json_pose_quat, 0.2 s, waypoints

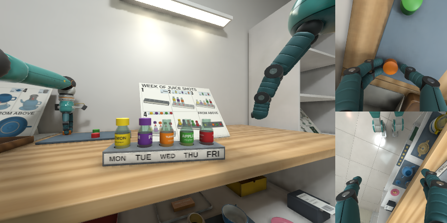R 371 14 130, 0 0 -100, 0 100 0, 126, tips 0 -75 146, 12 74 147, -12 74 147. L 188 812 30, 1 0 -100, -12 -99 0, 36, tips 0 27 146, 12 -26 147, -12 -25 147. Base. Head 46 0. Camera 159 65 125, 70 72 0, 72 -70 0
{"right": {"position": [0.371, 0.014, 0.130], "rotation": [0.001, 0.000, 1.000, 0.000], "gripper": 0.126, "thumb": [0.000, -0.075, 0.146], "index": [0.012, 0.074, 0.147], "middle": [-0.012, 0.074, 0.147]}, "left": {"position": [0.188, 0.812, 0.030], "rotation": [0.002, 0.998, -0.061, 0.005], "gripper": 0.036, "thumb": [0.000, 0.027, 0.146], "index": [0.012, -0.026, 0.147], "middle": [-0.012, -0.025, 0.147]}, "base": [0.000, 0.000, 0.000], "head": [0.799, 0.000]}

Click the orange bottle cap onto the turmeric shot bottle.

{"left": {"position": [0.188, 0.811, 0.027], "rotation": [0.002, 0.998, -0.061, 0.006], "gripper": 0.026, "thumb": [0.000, 0.022, 0.146], "index": [0.012, -0.021, 0.147], "middle": [-0.012, -0.019, 0.147]}}
